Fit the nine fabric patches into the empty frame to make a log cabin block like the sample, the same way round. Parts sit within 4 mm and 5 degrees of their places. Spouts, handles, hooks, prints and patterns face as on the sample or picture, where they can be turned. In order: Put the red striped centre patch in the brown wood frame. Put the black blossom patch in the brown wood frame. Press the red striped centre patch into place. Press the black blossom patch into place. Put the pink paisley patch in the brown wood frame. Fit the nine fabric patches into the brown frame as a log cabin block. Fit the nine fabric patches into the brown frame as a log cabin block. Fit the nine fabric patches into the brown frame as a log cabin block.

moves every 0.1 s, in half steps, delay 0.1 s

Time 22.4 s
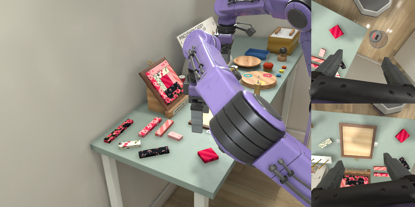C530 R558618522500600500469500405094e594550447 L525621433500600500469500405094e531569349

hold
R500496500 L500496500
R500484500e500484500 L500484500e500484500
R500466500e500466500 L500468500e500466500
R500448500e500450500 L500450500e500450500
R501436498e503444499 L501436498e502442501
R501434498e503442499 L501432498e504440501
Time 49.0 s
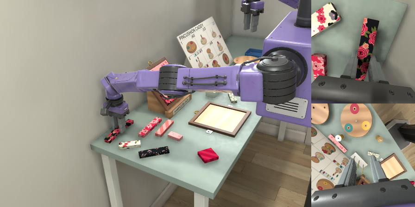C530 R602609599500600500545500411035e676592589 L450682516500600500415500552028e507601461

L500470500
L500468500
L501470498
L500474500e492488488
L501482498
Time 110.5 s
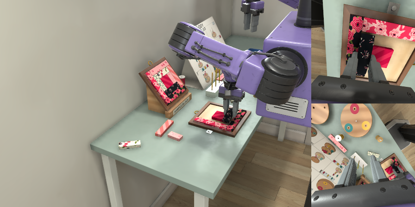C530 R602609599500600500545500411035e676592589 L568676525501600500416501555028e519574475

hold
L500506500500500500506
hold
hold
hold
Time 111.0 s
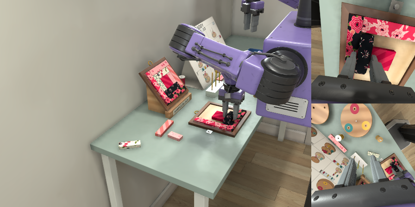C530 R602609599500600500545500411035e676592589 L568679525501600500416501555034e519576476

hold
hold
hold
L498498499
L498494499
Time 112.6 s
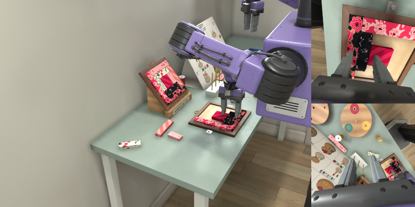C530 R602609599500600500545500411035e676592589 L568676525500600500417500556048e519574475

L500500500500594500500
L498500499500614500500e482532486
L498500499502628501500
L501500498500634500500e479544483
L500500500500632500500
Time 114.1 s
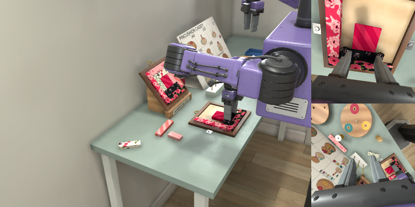C530 R602609598500600501545500411035e676592589 L568677525500600501555499584055e513588471

L501516503500498500506
hold
hold
hold
L501496498
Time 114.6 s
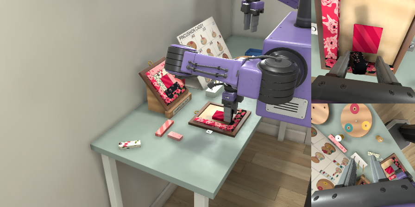C530 R602609599500600500545500411035e676592589 L568679526500600501555499584061e514589471

L501492498
L501484498
L500474500
L500472500
L500480500
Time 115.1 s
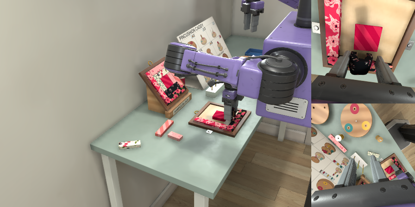C530 R602609599500600500545500411035e676592589 L568676526500600501554499584061e514588471

hold
hold
hold
hold
hold
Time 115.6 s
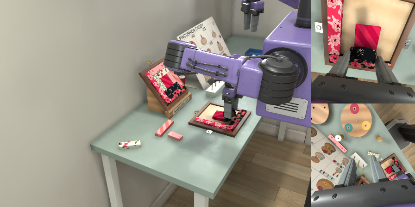C530 R602609599500600500545500411035e676592589 L568674526500600501554499584061e513586471

hold
hold
hold
L501500498
L503500497
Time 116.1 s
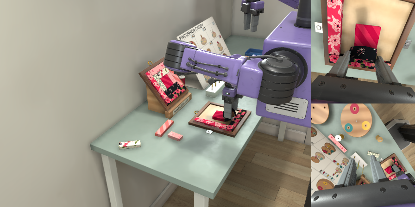C530 R602609599500600500545500411035e676592589 L568674526500600501554499584061e513586471

L507500494
L507498492498500499500
L507500492
L507500494
hold
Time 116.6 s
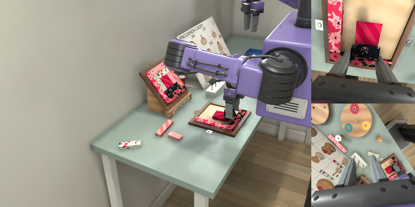C530 R602609599500600500545500411035e676592589 L570674525501600500554500584061e514586471

hold
hold
hold
hold
hold
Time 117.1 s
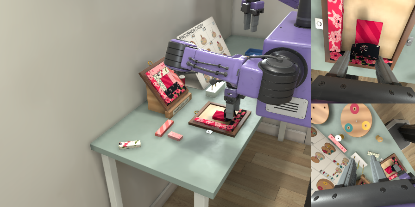C530 R602609599500600500545500411035e676592589 L570674524501600500554500584061e514585472

hold
hold
hold
L500498500500500500507
L500494500
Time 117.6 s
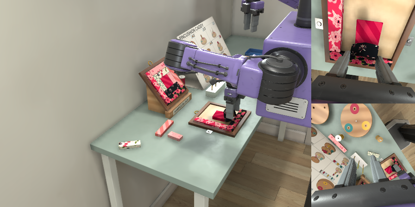C530 R602609599500600500545500411035e676592589 L570674524501600500554500584061e514585472

L500482500e497494497
L500470500e496486494
L501458498e498480495
L500452500499498502500e500468496
L497456501496486505500e506466502
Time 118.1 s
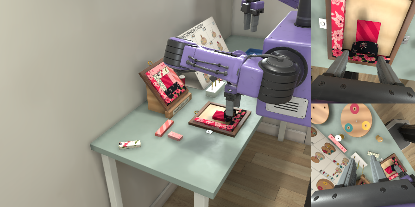C530 R602609599500600500545500411035e676591589 L570669524501600500554500584068e513584471

L496464505491472507469
L495476507486460508500
L494486509484456507500
L493492508483454506500
L493494508483454504500
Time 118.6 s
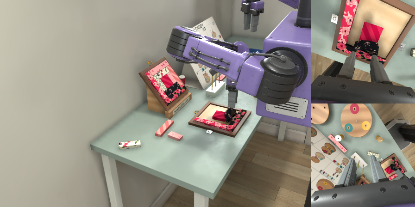C530 R602609599500600500545500411035e676592589 L569663525497600492535508593037e516577473

L493494508483454504500e521492519
L493496508484454502500
L493498506482456502500
L493498508483454500500
L493498508481454499500
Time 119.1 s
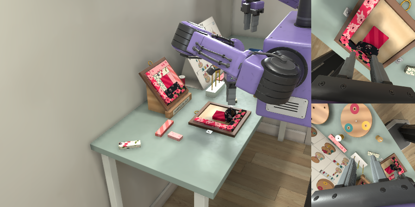C530 R602609599500600500545500411035e676592589 L568663527499598479503521598037e521574477

L493500508484454498500
L493502508482456497500
L493502508483456495500
L493504508483454493500e500516504
L493506506485454494500e496518500
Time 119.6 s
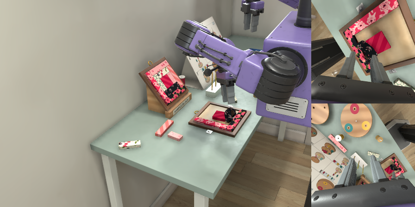C530 R602609599500600500545500411035e676592589 L566663529510594468473533590037e524575480

L493508506485454494500e493520497
L493508506484454492500
L493508508485454490500
L493508508485454490500
L493510508487454489500
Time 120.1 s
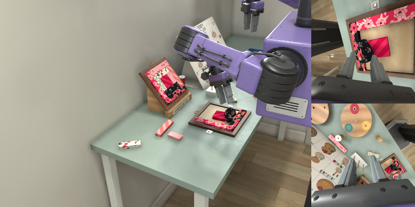C530 R602609599500600500545500411035e676592589 L565664530526590464448544573037e523579480

L493510508487454489500
L493512508488454487500
L493510506490458487500
L496508505493468491500
hold
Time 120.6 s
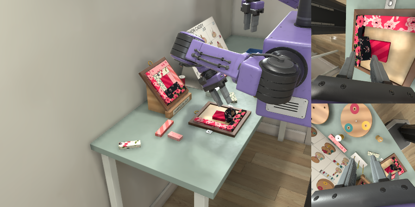C530 R602609599500600500545500411035e676592589 L563666532544584468432555549037e520582478

hold
hold
L505502498506500507517
L510504495510500513500
L517512494517500522500e497470492
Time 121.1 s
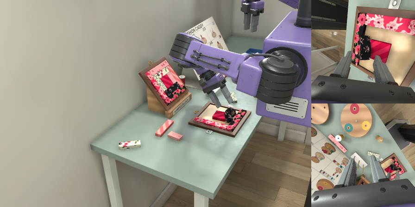C530 R602609599500600500545500411035e676592589 L564667532546584470430555546054e519583476

L519520495519500527500
L519528495522500530500
L517532496522500532500
L515534495518500526500
L513532494514500520500
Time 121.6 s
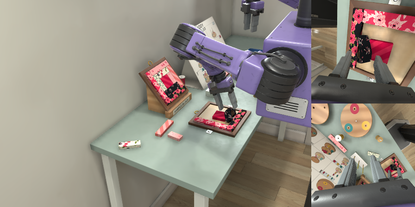C530 R602609599500600500545500411035e676592589 L567672531528594483421533552054e520576476

L511524494509500514500
L509518493508500512500
L509510493507500509500
L509504493505500509496
L509500495505500509500
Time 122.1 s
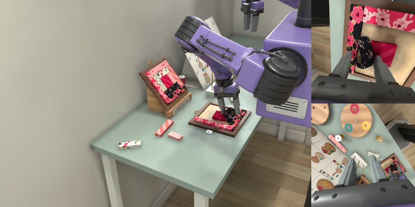C530 R602609599500600500545500411035e676592589 L570676530519598489418522553053e524572479

L506498496506500511496
L503496497508500514500e517478507
L503496497509500514496
L506496496509500514500e514482503
L506496496509500514495e514484503
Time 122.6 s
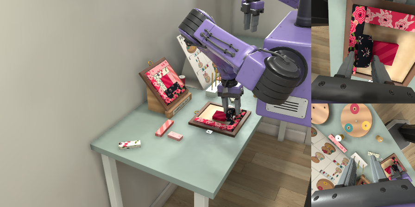C530 R602609599500600500545500411035e676591589 L571676529510599494417512554042e527567480

L506498496509500514500e513490505
L503498497508500514500
L503500497507500509500e506496502
L503500497504500506500
L503500499e493506497
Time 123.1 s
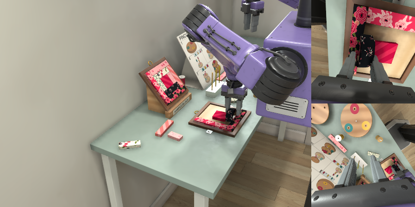C530 R602609599500600500545500411035e676591589 L572676528501600500416501555037e530564481

Le496506500
hold
hold
hold
hold
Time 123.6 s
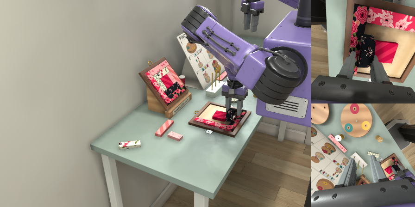C530 R602609599500600500545500411035e676591589 L572676528501600500416500555037e529565481

L499498497497500503500e501506503
L497498497491500507500e504510506
L496496494482500512500e508524514
L497494492476500517500e512528518
L497494492477500515500
L496494494480500514500e513524516
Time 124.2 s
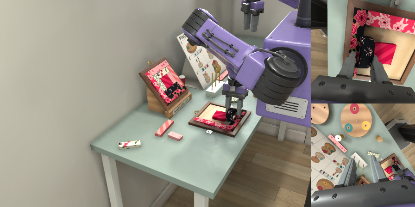C530 R602609599500600500545500411035e676592589 L571675528495600493416500555037e530568483

hold
hold
hold
L501500498500500500491
hold
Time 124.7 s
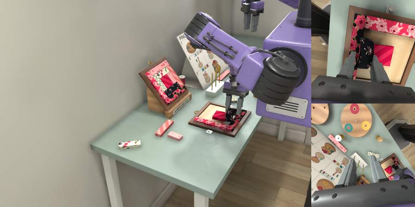C530 R602609599500600500545500411035e676592589 L571674527489598484416500554037e532571485

hold
hold
hold
hold
hold
